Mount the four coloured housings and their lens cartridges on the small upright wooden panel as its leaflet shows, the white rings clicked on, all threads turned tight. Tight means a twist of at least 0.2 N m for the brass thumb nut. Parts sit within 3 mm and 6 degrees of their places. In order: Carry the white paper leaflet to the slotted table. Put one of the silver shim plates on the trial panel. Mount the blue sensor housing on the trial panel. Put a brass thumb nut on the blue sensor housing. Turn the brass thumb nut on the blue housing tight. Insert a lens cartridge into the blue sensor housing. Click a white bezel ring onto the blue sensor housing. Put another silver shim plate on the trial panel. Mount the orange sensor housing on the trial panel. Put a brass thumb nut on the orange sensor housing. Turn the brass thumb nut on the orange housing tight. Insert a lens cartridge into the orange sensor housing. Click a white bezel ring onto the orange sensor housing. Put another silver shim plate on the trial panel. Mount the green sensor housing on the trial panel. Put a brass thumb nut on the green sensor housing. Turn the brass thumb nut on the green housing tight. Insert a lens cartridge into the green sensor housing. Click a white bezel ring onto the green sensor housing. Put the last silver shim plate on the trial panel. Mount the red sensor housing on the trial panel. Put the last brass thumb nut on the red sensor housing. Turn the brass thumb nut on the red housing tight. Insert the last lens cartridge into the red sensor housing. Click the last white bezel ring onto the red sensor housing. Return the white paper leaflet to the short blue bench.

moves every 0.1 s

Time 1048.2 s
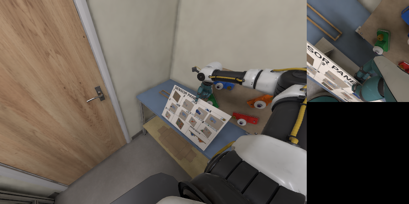C542 R572610384463586466562550560000t515540624i522552625m506551624r490543556l478542551e597534307 E470542

Ri499488495
hold
hold
Ri497490496m498482489
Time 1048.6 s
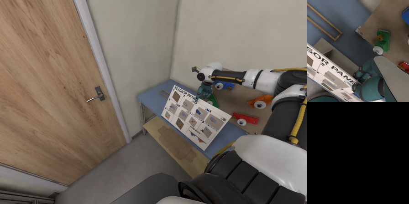C542 R572610384463586466562550560000t515540624i525552625m507552625r490543556l478542551e597534307 E470542

R501498500
R503499501
R504499502i497488494
R504499502
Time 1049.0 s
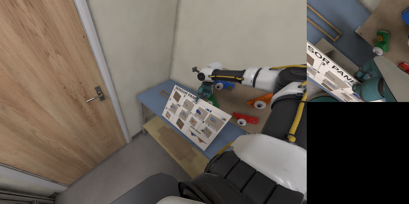C542 R573610385462586466562550560000t514540624i523553625m506552625r490543556l478542551e596532308 E470542

R504499502
R503500502
R503499502
R504499502
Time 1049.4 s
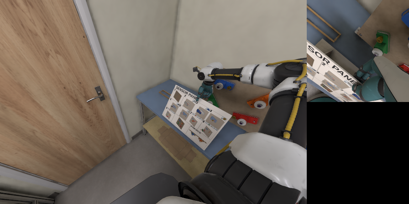C542 R575611386462586466562551560000t514540624i523553625m506552625r490543556l478542551e593529310 E470542

R504499502
R504500501
R503499501
R504499501
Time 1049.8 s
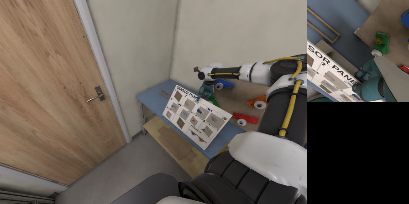C542 R576611387462586466562551560000t514540624i523553625m506552625r490543556l478542551e592527312 E470542

R504499502
R504500502
R504499502
R503499502
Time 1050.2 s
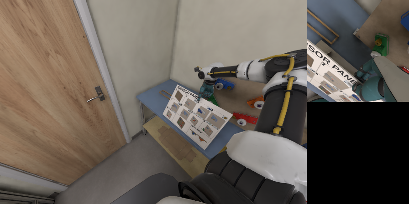C542 R578612389462586466562551560000t514540624i523553625m506552625r490543556l478542551e589525314 E470542

R503499502
R503500501
R504499501
R504499501
